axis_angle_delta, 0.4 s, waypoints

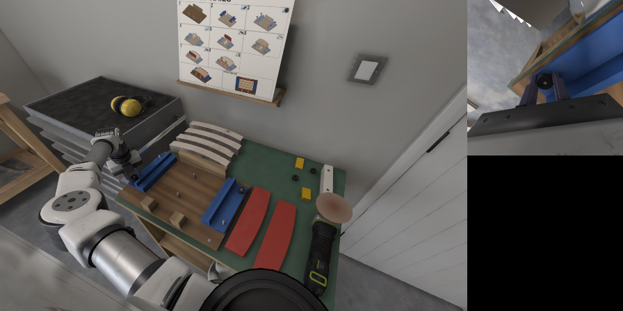R 539 607 43, 0 0 -100, 87 -49 0, 29. Base. Head 22 45. Camera 245 31 665, 66 27 -71, 37 -93 0

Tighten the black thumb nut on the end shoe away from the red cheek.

position: 0.0 0.0 0.0; rotation: 0.01 -0.01 -1.00 0.8; gripper: 4.4
base: 0.0 0.0 0.0
head: -0.1 0.0
